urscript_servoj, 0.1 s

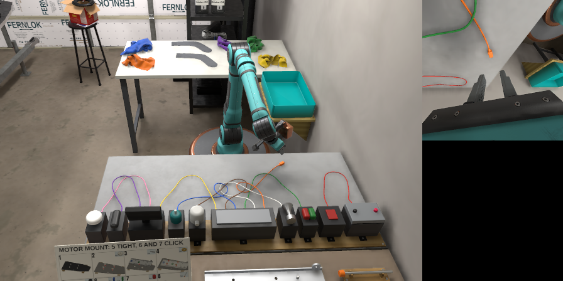R joints -14 0 103 30 92 -118, 563 237 122, -35 43 -83, -78 -62 0, 32. Camera 1807 1 1209, -76 -6 -65, -9 100 1
servoj([-0.2393, 0.0079, 1.7967, 0.5211, 1.6037, -2.0595])
rq_move(180)

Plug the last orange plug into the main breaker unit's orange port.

servoj([-0.2879, -0.0103, 1.8302, 0.5291, 1.5613, -2.0351])
